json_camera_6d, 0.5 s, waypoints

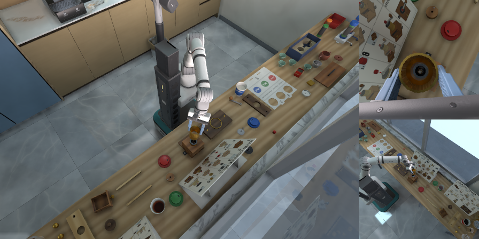R 86 60 1087, -15 80 58, -94 -30 16, 57. Base. Camera 1212, 1 -50 -87
{"arm": {"position": [0.086, 0.060, 1.087], "rotation": [-0.304, 0.521, -0.798, -0.940, -0.299, 0.163], "gripper": 0.057}, "base": [0.000, 0.000, 0.000]}

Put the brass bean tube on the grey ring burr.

{"arm": {"position": [0.089, 0.081, 1.131], "rotation": [-0.303, 0.521, -0.798, -0.940, -0.299, 0.162], "gripper": 0.047}, "base": [0.000, 0.000, 0.000]}
